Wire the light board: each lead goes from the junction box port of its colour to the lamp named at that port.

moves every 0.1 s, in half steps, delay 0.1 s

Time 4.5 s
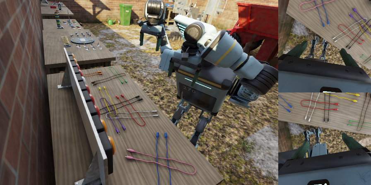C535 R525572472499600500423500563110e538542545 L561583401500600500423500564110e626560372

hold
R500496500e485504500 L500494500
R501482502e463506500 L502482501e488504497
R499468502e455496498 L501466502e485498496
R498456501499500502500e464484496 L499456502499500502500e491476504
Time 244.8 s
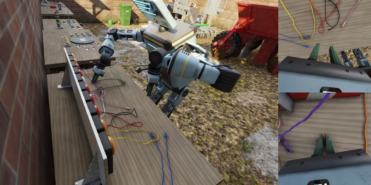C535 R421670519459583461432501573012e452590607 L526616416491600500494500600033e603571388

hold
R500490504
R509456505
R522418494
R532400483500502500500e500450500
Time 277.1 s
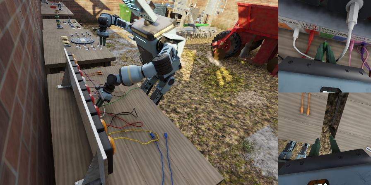C535 R427618603495600493420500560032e445573681 L448662431451583473452500588012e543581435

hold
hold
hold
hold
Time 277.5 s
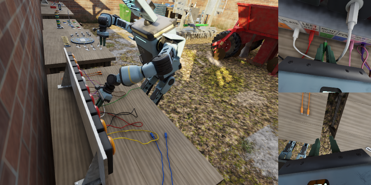C535 R427618603495600493420500560032e445573681 L448662431451583473452500588012e543581435

hold
hold
L489500494
L482500488
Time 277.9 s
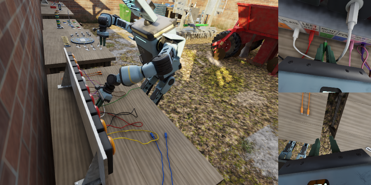C535 R427618603495600493420500560032e445573681 L448662431451583473452500588012e543581435

L482500488
L484500491
L488500493
L486500492
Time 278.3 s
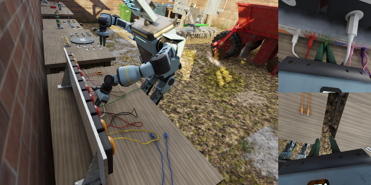C535 R427618603495600493420500560032e445573681 L445662429451583473452500588012e540581436

L482500491
L481500490
L481500490
hold
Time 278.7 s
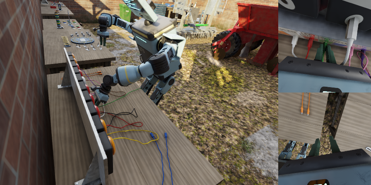C535 R427618603495600493420500560032e445573681 L443662428452584474452500588012e538581437

hold
hold
L479500489
L473500488
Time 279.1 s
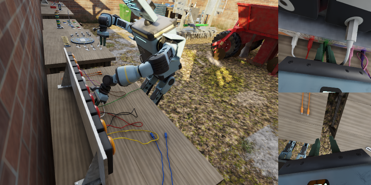C535 R427618603495600493420500560032e445573681 L443662428452584474452500588012e538581437

L471500487
L473500488
L485500494e499494502
L497498501
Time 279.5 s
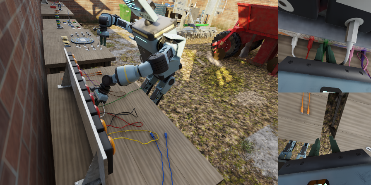C535 R428618603494600493420500560032e445573681 L443662428453584474452500588012e537581437

L499498502
hold
hold
hold
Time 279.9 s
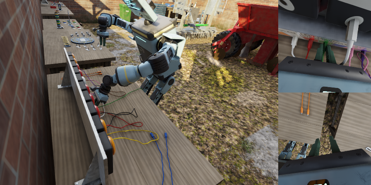C535 R427618603495600493420500560032e445572681 L443662428451583473452500588012e538580437

hold
hold
hold
hold
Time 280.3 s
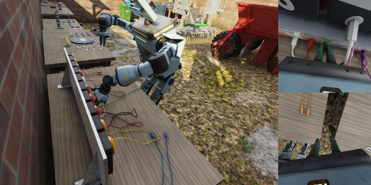C535 R427618603495600493420500560032e445572681 L443662428451583473452500588012e538581437

hold
hold
hold
hold
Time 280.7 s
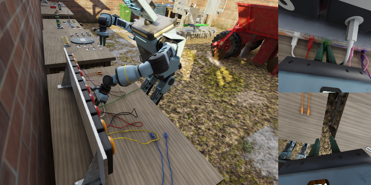C535 R427618603495600493420500560032e445572681 L443662428451583473452500588012e538581437

hold
hold
hold
hold
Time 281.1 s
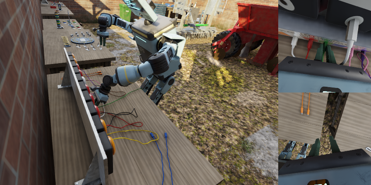C535 R427618603495600493420500560032e445572681 L443662428451583473452500588012e538581437

hold
hold
hold
hold
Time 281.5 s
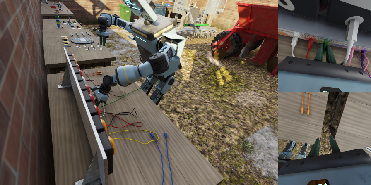C535 R427618603495600493420500560032e445572681 L443662428451583473452500588012e538581437

hold
hold
hold
hold
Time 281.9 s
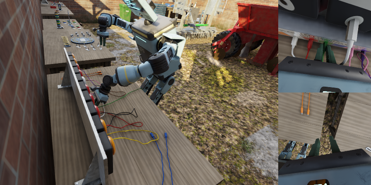C535 R427618603495600493420500560032e445572681 L443662428451583473452500588012e538581437

hold
hold
hold
hold
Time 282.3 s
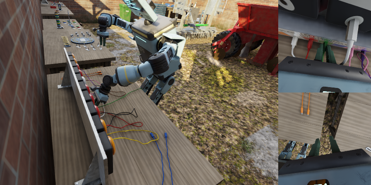C535 R427618603495600493420500560032e445572681 L443662428451583473452500588012e538581437

hold
hold
hold
hold
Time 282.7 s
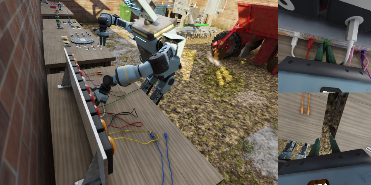C535 R427618603495600493420500560032e445572681 L443662428451583473452500588012e538581437

hold
hold
hold
hold
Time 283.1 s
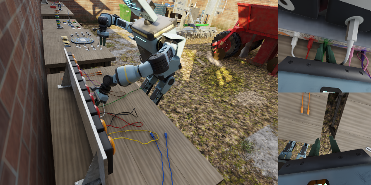C535 R427618603495600493420500560032e445572681 L443662428451583473452500588012e538581437

L499498502500502500520
hold
hold
hold
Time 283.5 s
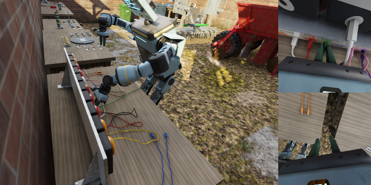C535 R427618603495600493420500560032e445572681 L443662428451583473452500588012e538580437

hold
hold
L507492504
L523468512
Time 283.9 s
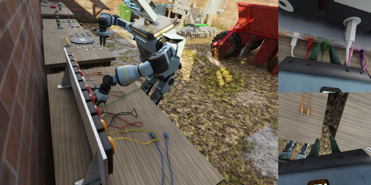C535 R427618603495600493420500560032e445572681 L443662428451583474453500588032e538580437

L540444524
L555430536501500498500
L566424547505498496500
L570428556506498492500
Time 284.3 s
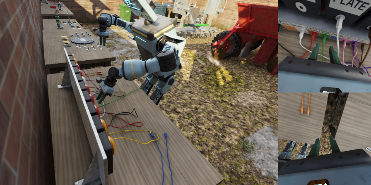C535 R427618603495600493420500560032e445572681 L453649435452584474453500588032e548575434

L572434561511496488500e553468494
Re501500498 L574442565514496483500e544468499
L576450570516494479500e536474501
L577460573519494478500e525478504
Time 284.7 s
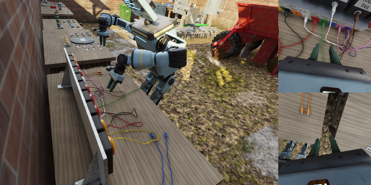C535 R427618603495600493420500560032e445572681 L469635449461590480450497587032e560568433

L577470576520492475500e521480502
L578476578522492471500e510486503
L576484579523492469500e500484504
L575496581521492468500
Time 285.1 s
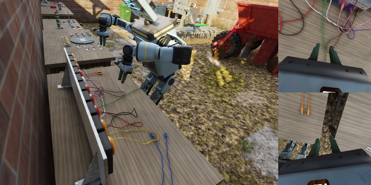C535 R427618603495600493420500560032e445573681 L486628466479598493444494583032e565564434

L574506583522490467500
L571512583522490467500
L569524583522492467500e471498503
L567538579520492467500e465504502
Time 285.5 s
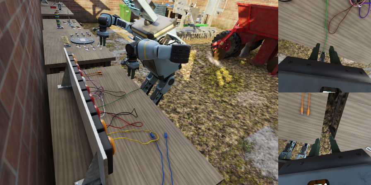C535 R427618603495600493420500560032e445573681 L502630484503600508437495578032e563563434

L562550574518492471500e461516502
L554564568516492475500e457526500
L543570555512494482500e455530499
L531566539507498490500
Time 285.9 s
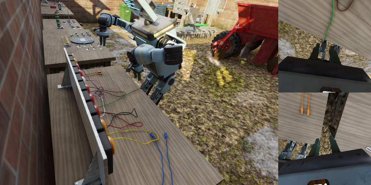C535 R427618603495600493420500560032e445573681 L515643499522595521432500574032e554566434

L519550524505500496500
L508524511
hold
L500500500
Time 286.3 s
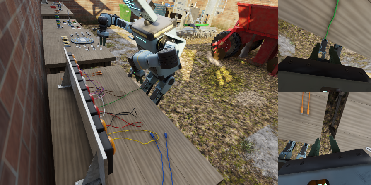C535 R427618603495600493420500560032e445573681 L518652504525594523432500573032e549571434

hold
hold
L502526501501500498488
L505554503e490540497
L505564503e492554498
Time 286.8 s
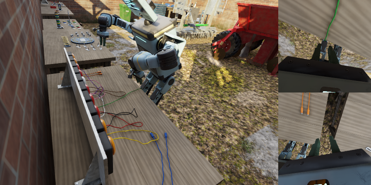C535 R427618603495600493420500560032e445573681 L519656504526594524432500573020e548573434

L504560502500498500500
L502548501
L501534503
L500518500
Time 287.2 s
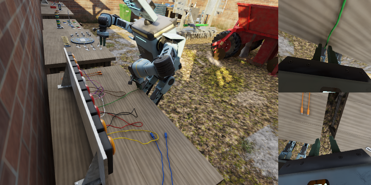C535 R427618603495600493420500560032e445572681 L519668504526593524432500573020e546582434

hold
hold
hold
L499502502
L499504502
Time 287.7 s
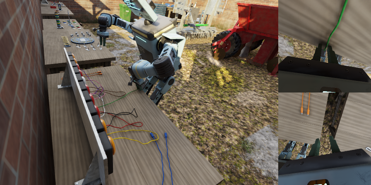C535 R427618603495600493420500560032e445572681 L519669504526594524432500573020e545584435

hold
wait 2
L500500500500500500480
hold
hold
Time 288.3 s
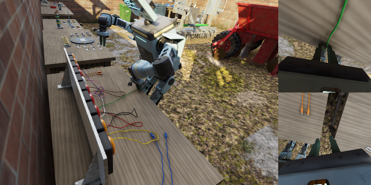C535 R427618603495600493420500560032e445572681 L519670504526594524432500573019e545584435

hold
hold
hold
hold
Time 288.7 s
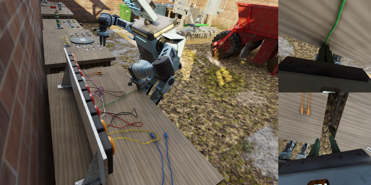C535 R427618603495600493420500560032e445572681 L519670504526594524432500573003e545584435

hold
hold
hold
hold
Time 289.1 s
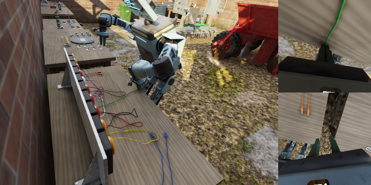C535 R427618603495600493420500560032e445572681 L519670504526594524432500573003e545584435

hold
hold
hold
hold
